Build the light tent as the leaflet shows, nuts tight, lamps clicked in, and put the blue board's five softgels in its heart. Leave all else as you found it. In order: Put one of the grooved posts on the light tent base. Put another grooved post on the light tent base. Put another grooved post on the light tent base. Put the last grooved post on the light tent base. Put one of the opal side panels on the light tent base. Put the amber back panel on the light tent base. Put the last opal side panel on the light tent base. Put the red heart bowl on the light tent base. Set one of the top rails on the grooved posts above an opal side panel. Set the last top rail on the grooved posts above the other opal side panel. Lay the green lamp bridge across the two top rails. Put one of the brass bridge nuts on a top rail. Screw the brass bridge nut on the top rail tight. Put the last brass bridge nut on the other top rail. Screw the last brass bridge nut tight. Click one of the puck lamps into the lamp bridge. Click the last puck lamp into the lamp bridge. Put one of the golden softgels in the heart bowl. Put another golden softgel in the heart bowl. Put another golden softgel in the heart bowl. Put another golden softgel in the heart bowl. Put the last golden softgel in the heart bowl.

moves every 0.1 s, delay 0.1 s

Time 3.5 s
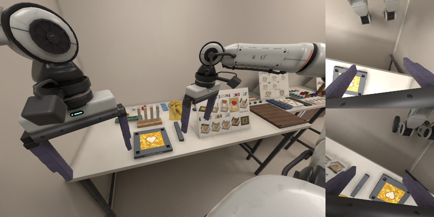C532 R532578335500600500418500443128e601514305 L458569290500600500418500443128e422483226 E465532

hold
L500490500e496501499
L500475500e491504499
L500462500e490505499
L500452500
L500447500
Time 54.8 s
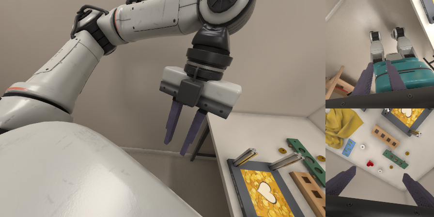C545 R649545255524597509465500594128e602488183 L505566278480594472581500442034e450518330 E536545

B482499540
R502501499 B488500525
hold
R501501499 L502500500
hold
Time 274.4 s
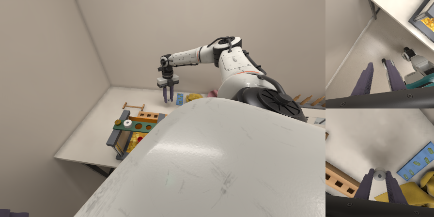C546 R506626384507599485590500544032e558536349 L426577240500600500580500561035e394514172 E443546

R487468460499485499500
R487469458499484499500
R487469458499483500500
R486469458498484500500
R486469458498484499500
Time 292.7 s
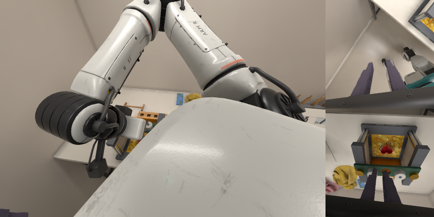C546 R477587310514587548404500529016e505505339 L426577241500600500580500561035e394514172 E443546

R520488547495518501500e565509525
R519494548495520502500
R518500549496522503500
R517506548495524504500
R516512548495525505500
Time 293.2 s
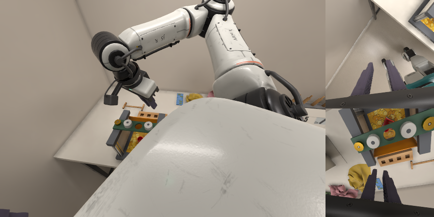C546 R488584336525592529423501564016e538515349 L426577240500600500580500561035e394514172 E443546

R516517547496525505500
R518520545497525505500
R520522544498523506500
R522524543498522506500
R523525542499521506500
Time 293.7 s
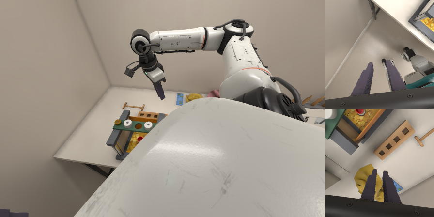C546 R498595360523597509460501592016e557529348 L426577240500600500580500561035e394514172 E443546

R524526540500520505500
R524527539500519505500
R525527539500518506500
R526527538500517505500
R527528537501517505500
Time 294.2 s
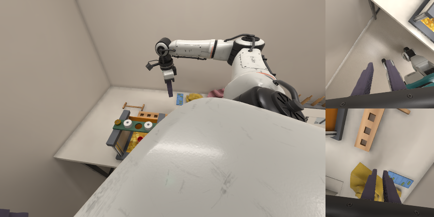C546 R512609381515599499495501600016e567536345 L426577240500600500580500561035e394514172 E443546

R527528537502517505500
R528528537502516505500
R528529537502516505500
R528529536502516505500
R527528535502515504500
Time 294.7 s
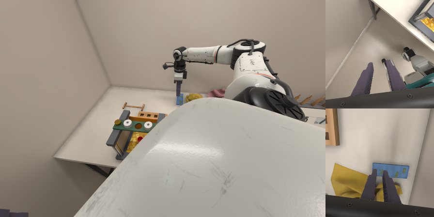C546 R527625401504600498526501596016e568538344 L426577240500600500580500561035e394514172 E443546

R523523531503513503500
R517517524503510502500
R509510514502505501500
hold
hold
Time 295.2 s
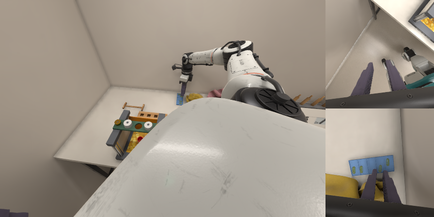C546 R535633411500600500540500591016e563539347 L426577240500600500580500561035e394514172 E443546

hold
R500507500500497500500
R500513499500494500500
R500513499
R500510500
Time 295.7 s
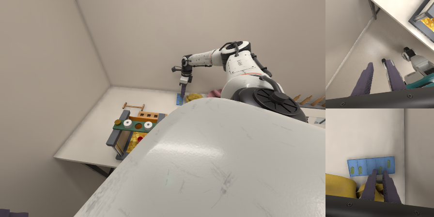C546 R535637411500600500535500594016e562540347 L426577240500600500580500561035e394514172 E443546

hold
hold
hold
R500500500500499500497
hold
hold
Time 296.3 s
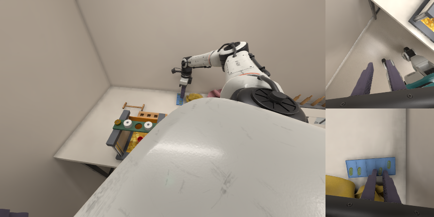C546 R535638411500600500535500594016e561540348 L426577240500600500580500561035e394514172 E443546

hold
R500500500500500500497
hold
R500500500500500500497
hold
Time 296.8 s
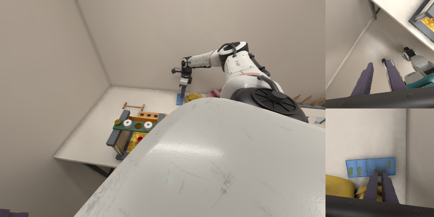C546 R535638411500600500535500594009e561540348 L426577240500600500580500561035e394514172 E443546

hold
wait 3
R500487500
R500473500
R500460500
R500452499
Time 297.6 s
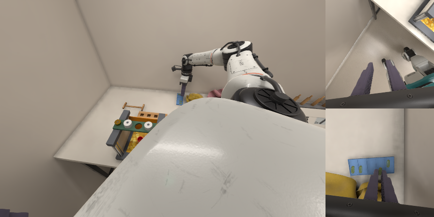C546 R535630411500600500535500594008e566538346 L426577240500600500580500561035e394514172 E443546

R499449495
R497451489
R493458477499499499500
R488468465499498499500
R485482456499498499500
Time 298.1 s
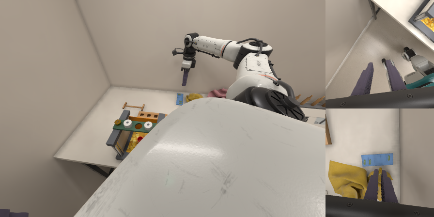C546 R532605404500600501533499594008e576539340 L426577240500600500580500561035e394514172 E443546

R484493451499497499500
R483498449498497499500e514510488
R482499448498496499500
R480497449498494498500
R479495450497493497500
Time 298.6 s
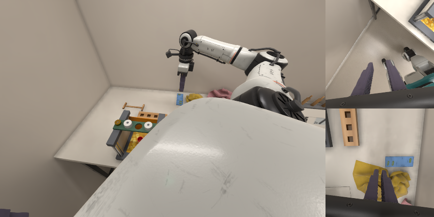C546 R523601377502600501527498596008e583544334 L426577240500600500580500561035e394514172 E443546

R477491452497491497500
R476489453498490496500
R474486454498488496500
R473484456498486495500
R472482459498485495500
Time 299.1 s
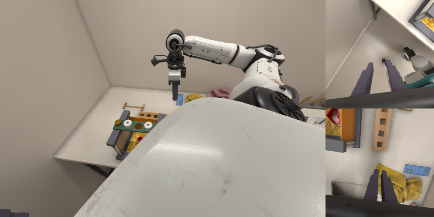C546 R510594352509600501509498600008e575539340 L426577240500600500580500561035e394514173 E443546

R471480460498485494500
R470478461499484494500e452472519
R469478463500482494500e448471516
R470479464500481493500e443469511
R470482463500480492500
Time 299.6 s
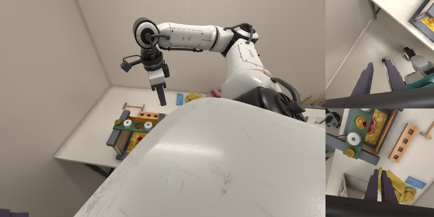C546 R494582331520598506477499597008e548524350 L426577240500600500580500561035e394514173 E443546

R469487461502477493500e435466497
R469495461503475493500e435460487
R473505464504474492500e436464480
R478515467505473492500e437478477
R483527472505473493500
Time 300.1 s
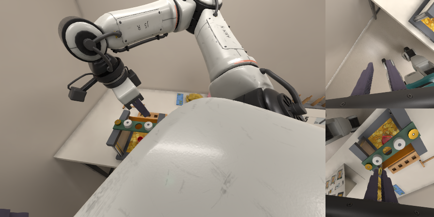C546 R479580311529593525436499577008e512506342 L426577241500600500580500561035e394514173 E443546

R487536476506474494500
R491543479506475495500
R493546481507476497500
R493544483507477498500
R494539487505480498500
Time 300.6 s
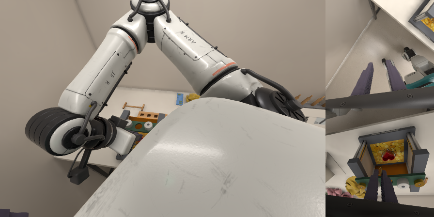C546 R473601299520584550407500538008e482515327 L426577240500600500580500561035e394514173 E443546

R498533502503487499500
R502527520e503511507
R504525530500499500500e515513521
R504524533e519515524
R504521529
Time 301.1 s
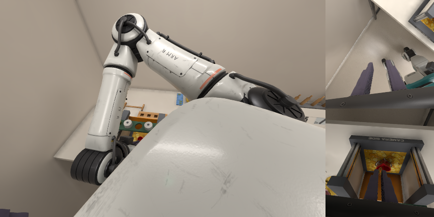C546 R473618306513582556403501522008e482524331 L426577240500600500580500561035e394514172 E443546

R503517523
R502513516
R502510512
R501506506
hold
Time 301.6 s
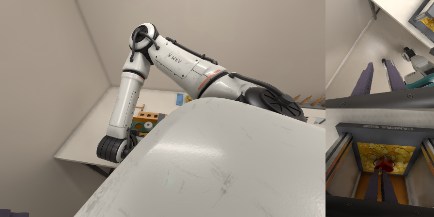C546 R474626316513582556403501523008e487527335 L426577240500600500580500561035e394514172 E443546

hold
hold
hold
R500500500500500500508
hold
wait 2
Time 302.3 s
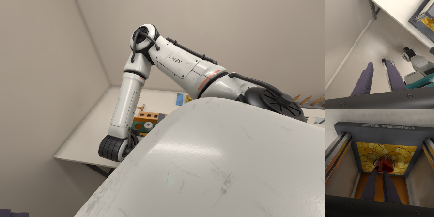C546 R474627316513582556403500522016e487527335 L426577240500600500580500561035e394514172 E443546

hold
hold
R499493493
R497485484
R496479474
R496475467
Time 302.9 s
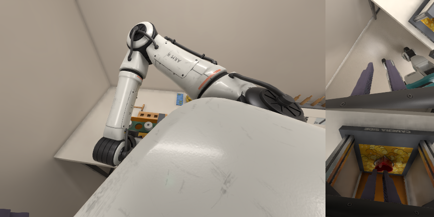C546 R473621310513582556403500522016e483525332 L426577240500600500580500561035e394514172 E443546

R495474463
R495472463499500500514
R497466472498500500500
R501460486498500500500e507466494
R505460508496500501500e530458511
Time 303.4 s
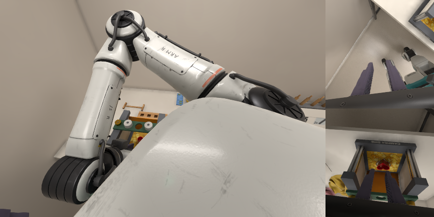C546 R471603294512583554402500522030e478514323 L426577240500600500580500560035e394514173 E443546

R508463528495500501500e551467530
R510466538494501501500e562481538
R511469541495501501500
R512471541496500501500
R513473542496500500500
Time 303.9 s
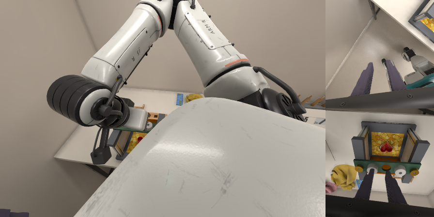C546 R477584313510589545402500522030e512505341 L426577240500600500580500561035e394514172 E443546

R515476544496501500500
R517479545496501501500
R520483545497500501500
R522487546498500500500
R524491547498501500500
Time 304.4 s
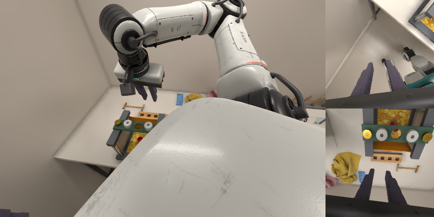C546 R487573337508593537403500522030e547516348 L426577240500600500580500561035e394515172 E443546

R525494546498501500500
R526499546498500500500
R526504546498500500500
R526509546498500500500
R525513545498500501500
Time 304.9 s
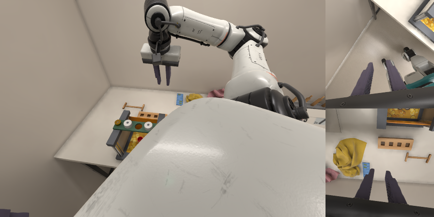C546 R501574362507595531403500522030e568532344 L426577240500600500580500561035e394515172 E443546

R524517545498501501500
R523521544498501500500
R522525543497500500500
R521527542497500500500
R520530540498501500500e504507496
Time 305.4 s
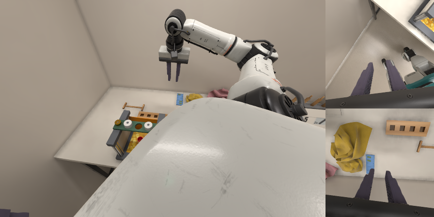C546 R514586386505597523403500523030e576540340 L426577240500600500580500561035e394514172 E443546

R519532539498501500500e501505498
R518532539498500501500
R517533539498500501500
R518535537497500500500
R517535536498500500500
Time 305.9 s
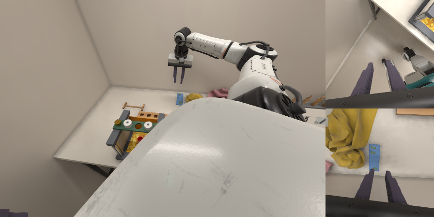C546 R525606408504599516403500523030e574539341 L426577240500600500580500561035e394514172 E443546

R514537532499500501500
R511539527499500500500
R508538520499500500500
R505536513
R502535508
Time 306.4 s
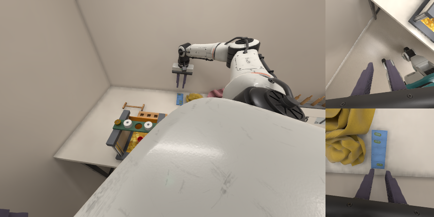C546 R530624419503599513403500523030e563537347 L426577240500600500580500561035e395514172 E443546

R500531504
R500518502
R500506501
hold
hold
R500507500500501500500
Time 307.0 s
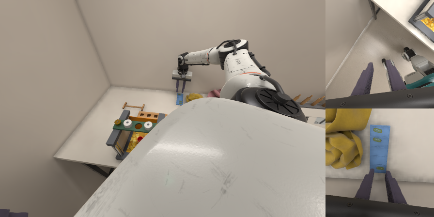C546 R530633420503599513403500523030e560538348 L426577240500600500580500561035e394514172 E443546

R500513500500502500500
R500513501
R499509501
R500505500
hold
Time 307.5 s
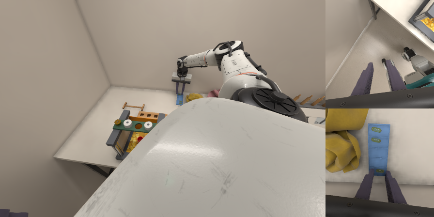C546 R530638420503599513403500525030e557540349 L426577240500600500580500561035e394514172 E443546

hold
R500500500500500500497
hold
hold
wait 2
R500500500500500500497
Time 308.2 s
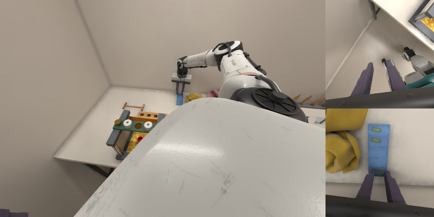C546 R530638420503599513403500525027e557540349 L426577240500600500580500561035e394514172 E443546

hold
R500500500500500500497
hold
R500500500500500500497
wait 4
R500486499
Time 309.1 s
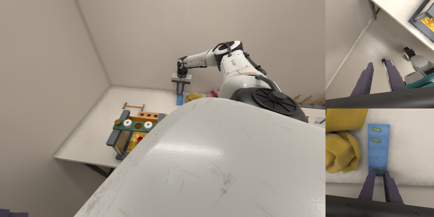C546 R530638420503599513403500525022e557540349 L426577240500600500580500561035e394514172 E443546

R499473497
R497465487502500499500
R494465475504499499500
R490477463506499499500
R487490455506499498500
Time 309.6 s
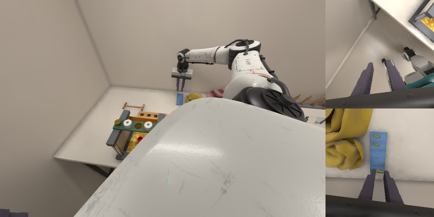C546 R528623412504598518403499524022e573539342 L426577240500600500580500561035e394514172 E443546

R484491453506498498500
R483487453505498498500
R482481454504499499500
R481476456503499499500
R481473459502499499500
